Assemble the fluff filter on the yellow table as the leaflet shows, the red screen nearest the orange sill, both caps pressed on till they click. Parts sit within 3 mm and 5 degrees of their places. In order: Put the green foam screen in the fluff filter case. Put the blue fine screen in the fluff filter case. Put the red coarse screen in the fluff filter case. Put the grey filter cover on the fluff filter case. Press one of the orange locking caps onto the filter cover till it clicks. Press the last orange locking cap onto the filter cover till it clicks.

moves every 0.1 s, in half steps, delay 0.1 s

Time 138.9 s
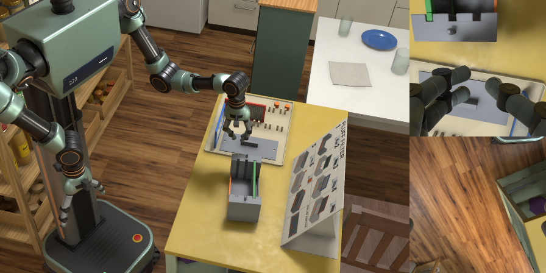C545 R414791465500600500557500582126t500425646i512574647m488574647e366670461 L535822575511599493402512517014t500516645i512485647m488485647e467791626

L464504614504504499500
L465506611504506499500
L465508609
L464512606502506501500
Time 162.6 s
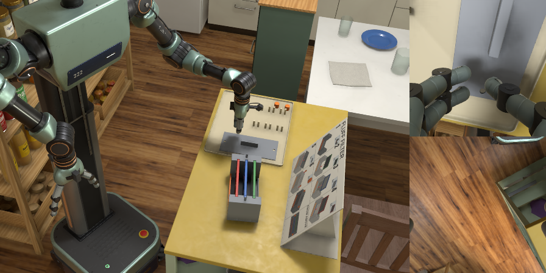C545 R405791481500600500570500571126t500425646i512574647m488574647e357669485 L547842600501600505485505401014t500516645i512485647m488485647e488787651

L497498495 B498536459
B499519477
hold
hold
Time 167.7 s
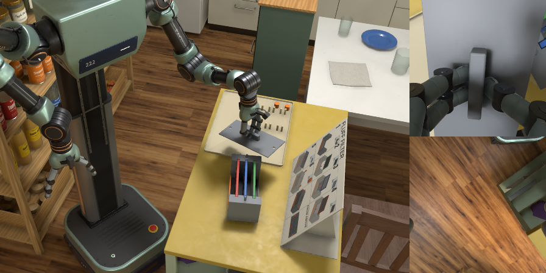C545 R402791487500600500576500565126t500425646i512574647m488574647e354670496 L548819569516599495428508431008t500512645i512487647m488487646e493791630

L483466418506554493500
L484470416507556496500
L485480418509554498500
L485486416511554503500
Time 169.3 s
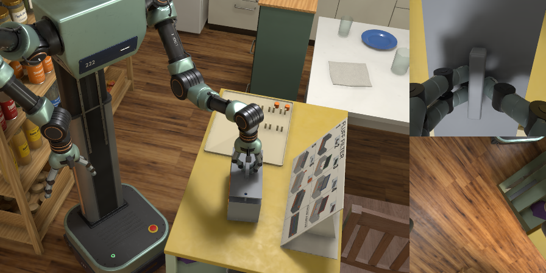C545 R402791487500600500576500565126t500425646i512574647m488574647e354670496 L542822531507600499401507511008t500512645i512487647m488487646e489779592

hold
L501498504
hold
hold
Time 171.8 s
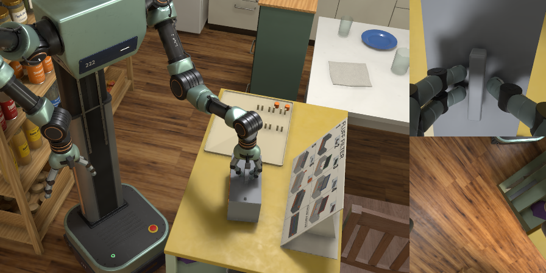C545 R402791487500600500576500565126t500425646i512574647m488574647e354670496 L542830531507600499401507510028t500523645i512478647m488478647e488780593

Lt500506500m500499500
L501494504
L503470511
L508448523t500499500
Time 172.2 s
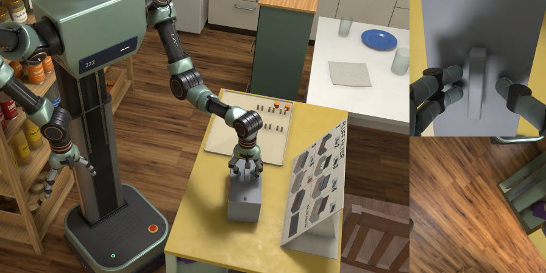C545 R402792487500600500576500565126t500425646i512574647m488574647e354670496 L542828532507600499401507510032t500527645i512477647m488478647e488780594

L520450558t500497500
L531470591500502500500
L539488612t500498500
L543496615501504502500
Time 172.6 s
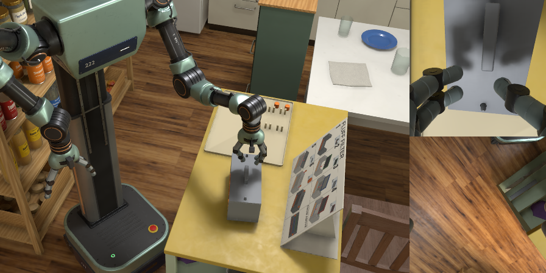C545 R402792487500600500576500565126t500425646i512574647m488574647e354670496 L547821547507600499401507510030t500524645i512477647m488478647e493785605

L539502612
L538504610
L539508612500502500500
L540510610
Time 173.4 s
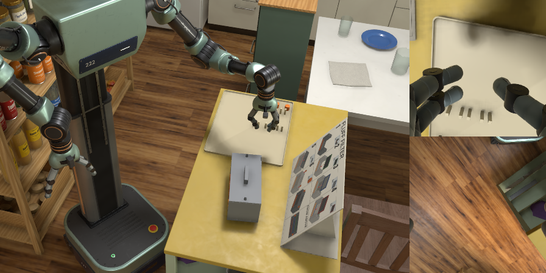C545 R402791488500600500576500565126t500425646i512574647m488574647e354670496 L565825595506600499401506515029t500524645i512477647m488478647e508780651

L538514610500502500500
L538516610
L536518609500502500500
L536518609
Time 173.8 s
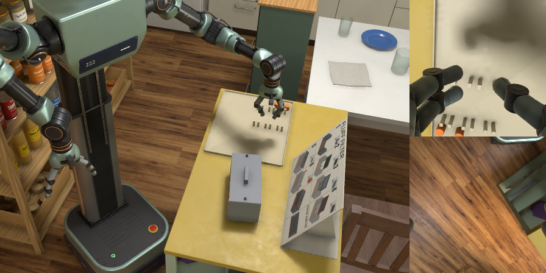C545 R402791487500600500576500565126t500425646i512574647m488574647e354670496 L573829617505600499401505516029t500524645i512477647m488478647e513767671

L538518610500502500500
L539520608499504502500
L538524610
L536526609502502501500
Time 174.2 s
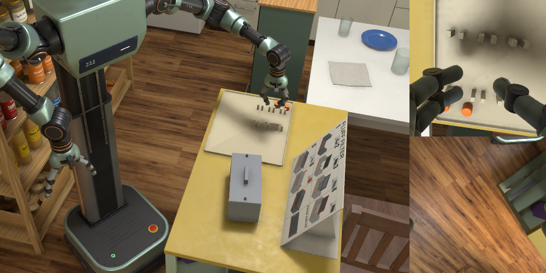C545 R402791488500600500576500565126t500425646i512574647m488574647e354670496 L580833636504600499402504518029t500524645i512477647m488478647e515754682

L533528604502502501500
L531532599500502500500
L525536576
L515536548
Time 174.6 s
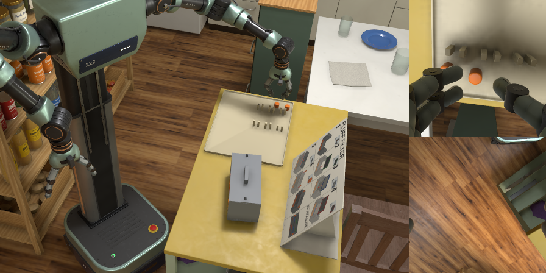C545 R402791488500600500576500565126t500425646i512574647m488574647e354670496 L588841657504600499402504519029t500524645i512477647m488478647e515753683

L505522518
hold
hold
hold
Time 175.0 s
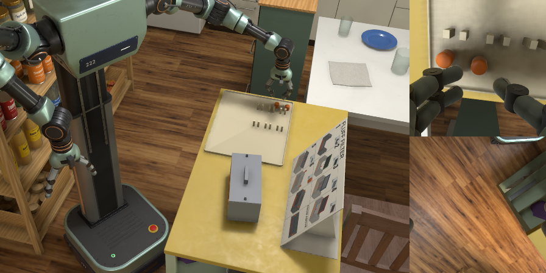C545 R402791487500600500576500565126t500425646i512574647m488574647e354670496 L588843658504600499402504519029t500524645i512477647m488478647e515756681

hold
L498498501
L498506501
L496518501500502500500
L494532498
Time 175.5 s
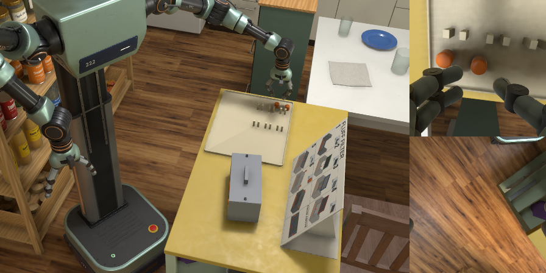C545 R402791488500600500576500565126t500425646i512574647m488574647e354670496 L588844658504600499402504519029t500524645i512477647m488478647e514757680

L496544501
L496546499
L496536499
L496524499
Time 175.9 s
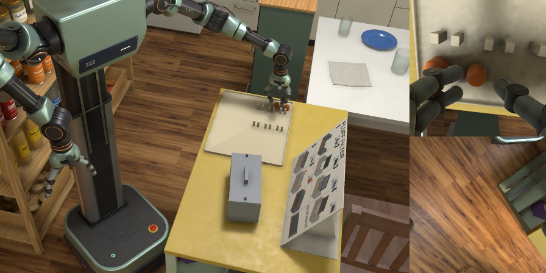C545 R402791487500600500576500565126t500425646i512574647m488574647e354670496 L588854658504600499402504520029t500524645i512477647m488478647e514764674

hold
hold
hold
hold
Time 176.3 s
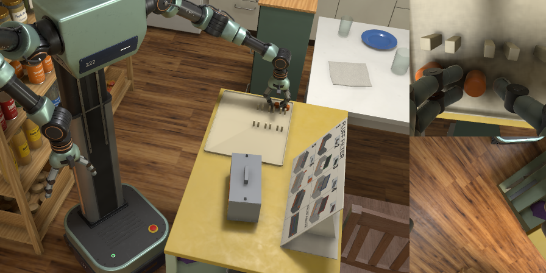C545 R402791488500600500576500565126t500425646i512574647m488574647e354670496 L587855658504600499402504520029t500524645i512477647m488478647e513765673

hold
L496496501
hold
hold
hold
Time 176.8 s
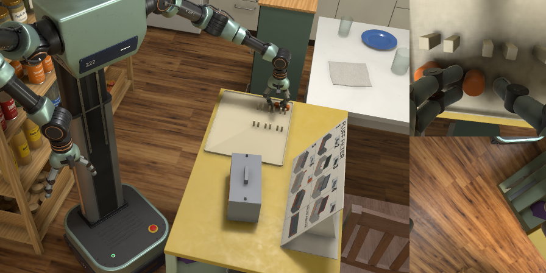C545 R402791488500600500576500565126t500425646i512574647m488574647e354670496 L587855658504600499402504520029t500524645i512477647m488478647e513765674

Lt500496500i500505500m500505500
hold
Lt500496500i500506500m500505500
Lt500496500i500506500m500505500
Lt500496500i500506500m500505500
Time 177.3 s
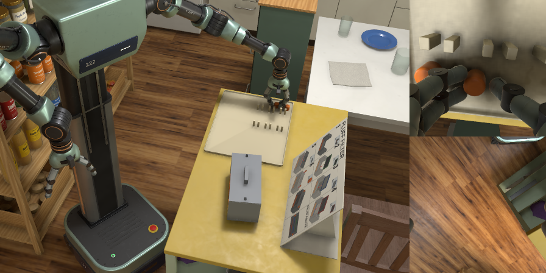C545 R402791487500600500576500565126t500425646i512574647m488574647e354670496 L587855658504600499402504520017t500519645i512484647m488484647e513765674

Lt500496500i500506500m500505500
Lt500501501i500506500m500506500
Lt500496498i500504498m500504498
Lt500486494i500510495m500509495
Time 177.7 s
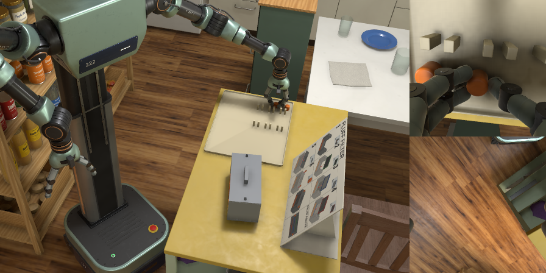C545 R402791487500600500576500565126t500425646i512574647m488574647e354670496 L587855658504600499402504520014t500518646i512488647m488487647e513765674

Lt500477489i500515493m500514493
L498486499t500477489i500516493m500516493
L497464497
L493438488500502500500i500516493
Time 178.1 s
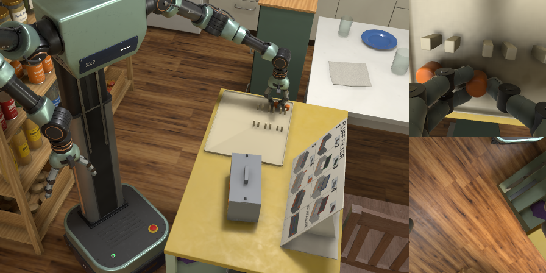C545 R402791487500600500576500565126t500425646i512574647m488574647e354670496 L587852657504600499402504520011t500516644i512488646m488487646e513763676

L484420468500506500500
L472416446500512500500
L463426428499514502500
L459438415499516502500
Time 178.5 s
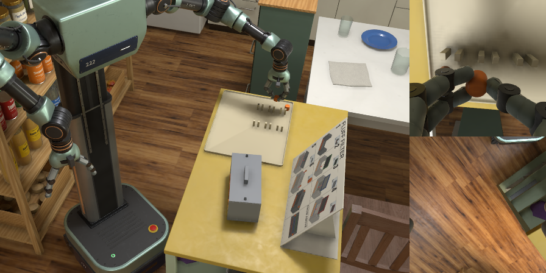C545 R402791488500600500576500565126t500425646i512574647m488574647e354670496 L583837647504600499404504527011t500516644i512488646m488487646e515751684

L460450411499518502500
L459458406500520500500
L458466404500518500500
L456472403498518499500
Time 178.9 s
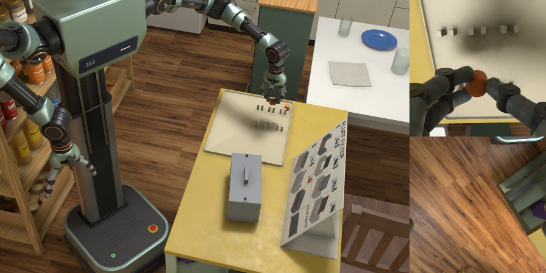C545 R402791487500600500576500565126t500425646i512574647m488574647e354670496 L575829628504600499408504539011t500516644i512488646m488487646e515753682

L457474401498520501500
L455478401499520502500
L455482401500520500500
L453484398500520500500
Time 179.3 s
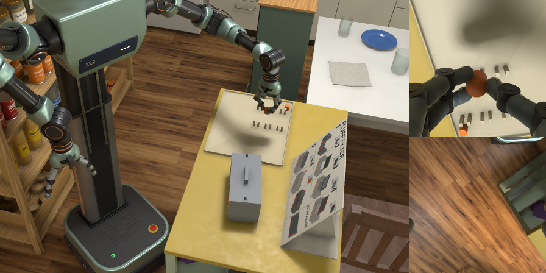C545 R402791487500600500576500565126t500425646i512574647m488574647e354670496 L565824605503600498415504553011t500516644i512488646m488487646e512769670

L455486399500520500500
L455488399500520500500
L453490398500520500500
L455490399500520500500
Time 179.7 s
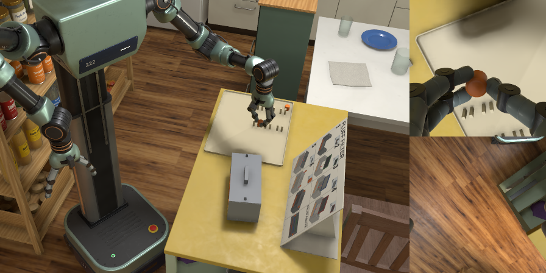C545 R402791487500600500576500565126t500425646i512574647m488574647e354670496 L556822584503600497423504564011t500516644i512488646m488487646e506782648

L455492399500520500500
L455494401500520500500
L454496403500520500500
L461498415501516498500
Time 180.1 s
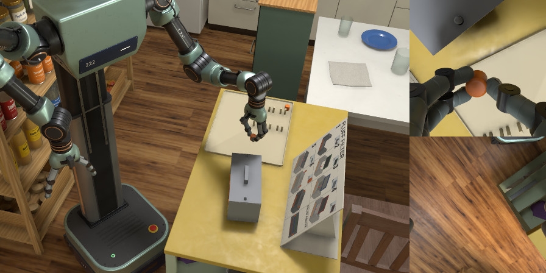C545 R402791487500600500576500565126t500425646i512574647m488574647e354670496 L548821566502600497432503573011t500516644i512488646m488487646e497788625

L470498433501512498500
L481498459498508499500
L492498485498504499500
hold
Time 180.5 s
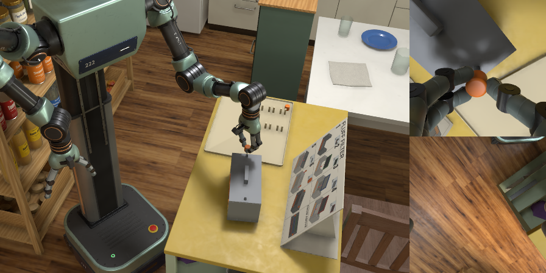C545 R402792487500600500576500565126t500425646i512574647m488574647e354670496 L544821556503600497437504577011t500516644i512488646m488487646e492788615

hold
hold
hold
hold
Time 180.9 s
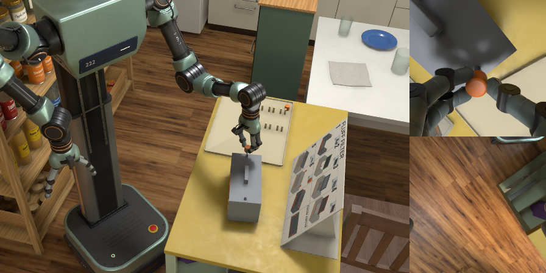C545 R402791487500600500576500565126t500425646i512574647m488574647e354670496 L544821556503600497437504578011t500516644i512488646m488487646e492788615

L501500502
hold
L501500504
hold
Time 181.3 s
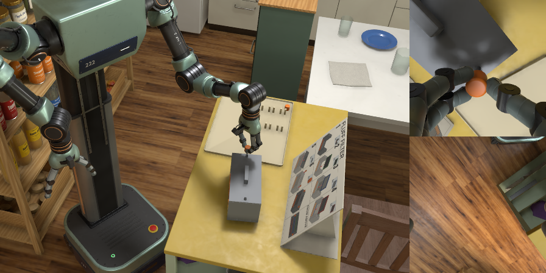C545 R402791487500600500576500565126t500425646i512574647m488574647e354670496 L544822556503600497437504577011t500516644i512488646m488487646e493788615

hold
L499510502499500502500
L499522502
L499526502498500501500
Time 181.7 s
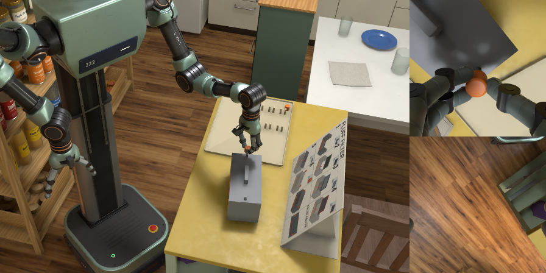C545 R402791487500600500576500565126t500425646i512574647m488574647e354670496 L544825556502600497437504577011t500516644i512488646m488487646e493788615

L499522502
L499520504
L499518504
L499516502
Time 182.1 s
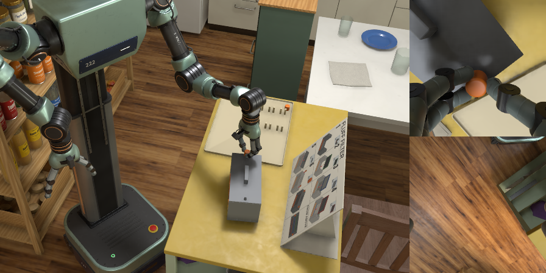C545 R402791487500600500576500565126t500425646i512574647m488574647e354670496 L544829556502600496437504577011t500516644i512488646m488487646e492789616

L499514502
L499518502
L499522502i500517492m500517493
hold
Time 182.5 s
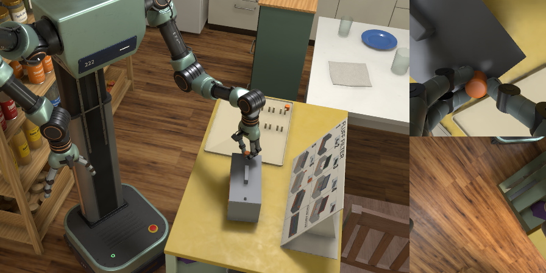C545 R401791488500600500576500565126t500425646i512574647m488574647e354670496 L544829556503600495437505577010t500515644i512488646m488487646e492789616

hold
L499512502
L499504504
L499496504
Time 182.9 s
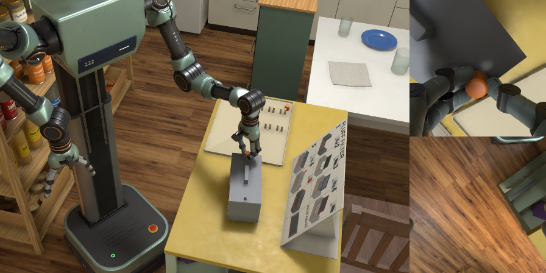C545 R402792487500600500576500565126t500425646i512574647m488574647e355670496 L544829556502600496437505577010t500516644i512489646m488487646e492789616

L499492504
L499492504
hold
hold
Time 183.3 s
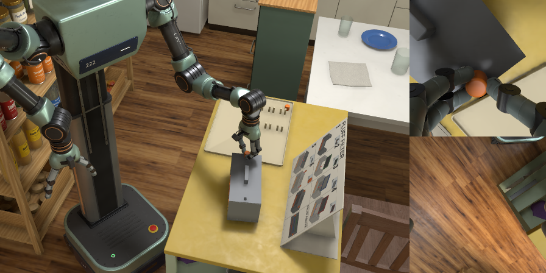C545 R402791487500600500576500565126t500425646i512574647m488574647e354670496 L544829556502600496437504577011t500516644i512488646m488487646e492789616

hold
L499496502t500484493i500513495m500513495
L499500502t500494498i500504498m500505498
Lt500501500i500499500m500499500
L499496502t500502500i500498500m500498500
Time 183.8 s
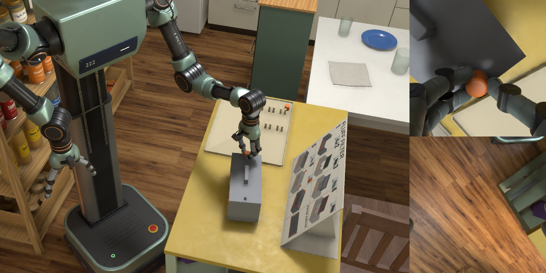C545 R402791487500600500576500565126t500425646i512574647m488574647e354670496 L544829556502600496437504577013t500517645i512487646m488486646e492789616

L499480502t500503500i500497500m500497500
L502462507t500503500i500496500m500496500
L517454534502500499500t500506500i500491500m500492500
L534464569503500497500t500504500
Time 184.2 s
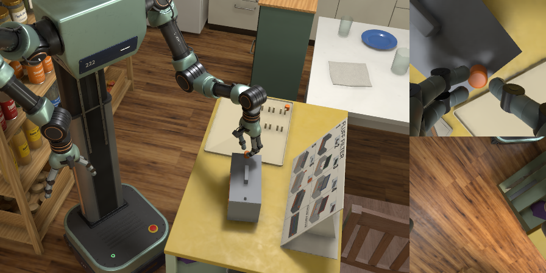C545 R402792487500600500576500565126t500425646i512574647m488574647e354670496 L546823558502600496437504577022t500521645i512482646m488482646e494788618

L548482592503500497500
L552498597503500497500t500501501
L552506597503500497500
L552508597503500497500
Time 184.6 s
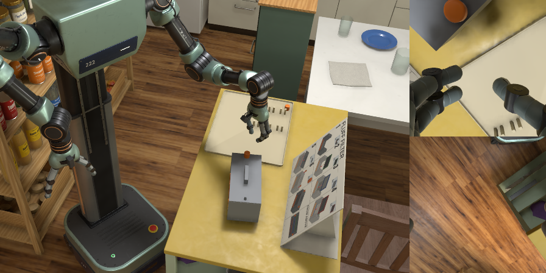C545 R402791488500600500576500565126t500425646i512574647m488574647e354670496 L556821577505600499437504578030t500524645i512477647m488477646e503786636

L551512595503500497500
L550514597504500495500
L550516597504500495500
L552516599504500495500
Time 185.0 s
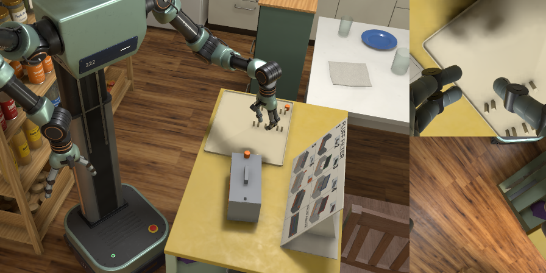C545 R402791487500600500576500565126t500425646i512574647m488574647e354670496 L568825599508600501437504578030t500524646i512476647m488477646e509778655

L549518594503500497500
L550520597503500497500
L550520592503500497500
L550520597504500495500
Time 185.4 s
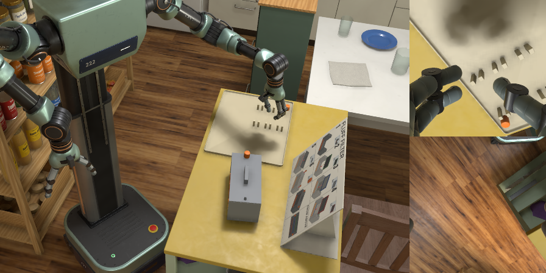C545 R402791487500600500576500565126t500425646i512574647m488574647e354670496 L579829618510599504437504578030t500524646i512476647m488477646e513768668

L548520592504500495500
L549522594504500495500
L550524592
L547526594504500495500
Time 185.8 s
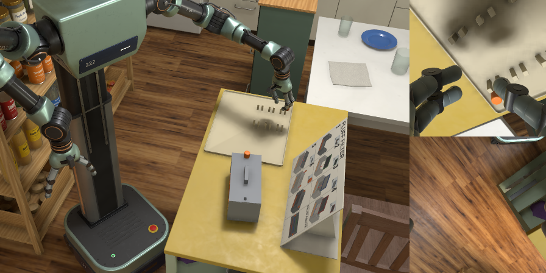C545 R402791488500600500576500565126t500425646i512574647m488574647e354670496 L590835637513599506437504578030t500524646i512476647m488477646e515761675

L546526589
L543528586504500495500
L533528564
L519528541
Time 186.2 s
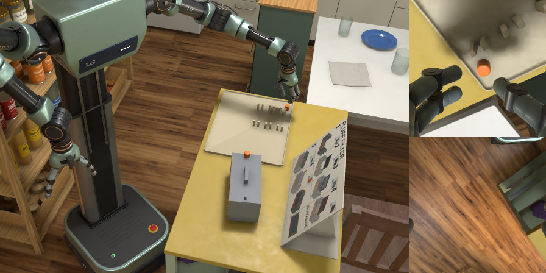C545 R402791488500600500576500565126t500425646i512574647m488574647e354670496 L597840652515599507438504578030t500524646i512476647m488477646e516760674

L509518519
hold
hold
hold
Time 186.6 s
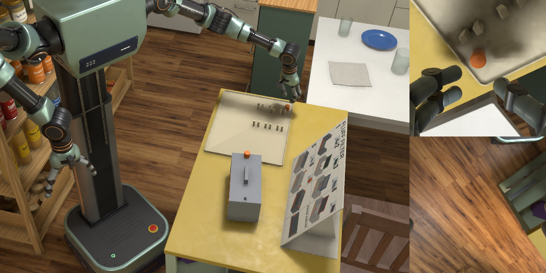C545 R402791487500600500576500565126t500425646i512574647m488574647e354670496 L599843654515599507438504578030t500524646i512476647m488477646e517762672

L496496501501500498500
L498500501t500499500
L498512501i500501500m500501500
L498526499
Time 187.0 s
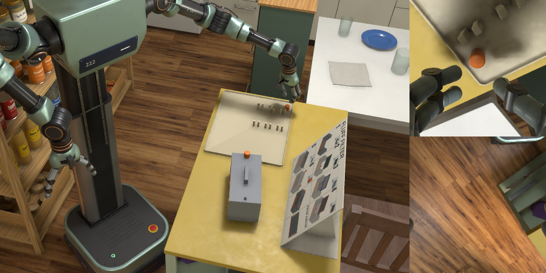C545 R402791488500600500576500565126t500425646i512574647m488574647e354670496 L599844655516598508438504578030t500524646i512476647m488477646e516762672

L496542499
L496548499501502498500
L496546499
L498532499
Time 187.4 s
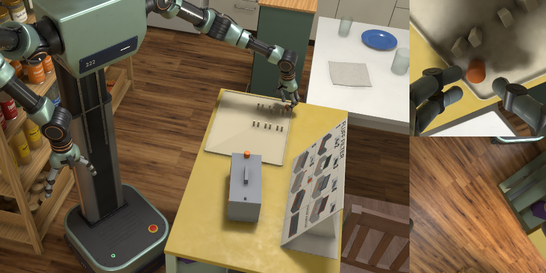C545 R402791487500600500576500565126t500425646i512574647m488574647e354670496 L599853654516598508438504578029t500523646i512477647m488478646e516767666

L498516501
hold
hold
hold
hold
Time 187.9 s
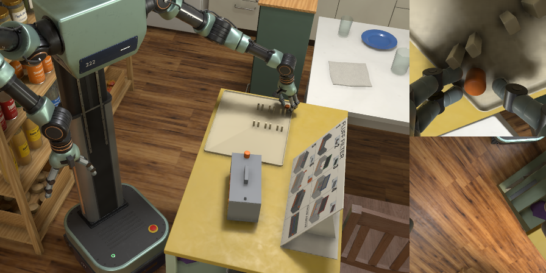C545 R402791487500600500576500565126t500425646i512574647m488574647e354670496 L599855654517598508438504579029t500523646i512477647m488478646e516768664

hold
hold
L496496499
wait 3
Lt500495500i500504500m500504500
Li500505500
